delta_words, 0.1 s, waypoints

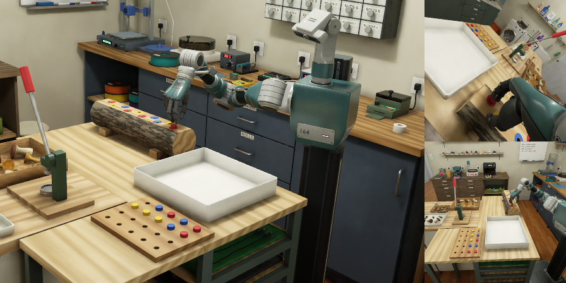R -83 649 2008, 1 100 1, -49 2 -87, 34, tips 15 23 124, 24 71 125, 7 71 126, -10 40 65, -21 39 59. Base. Camera 800, 2 34 94, 100 -6 0

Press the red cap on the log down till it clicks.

R right 0 cw 1 close 1t500501500i500500500m500500500r500500501l500500500 B500501500
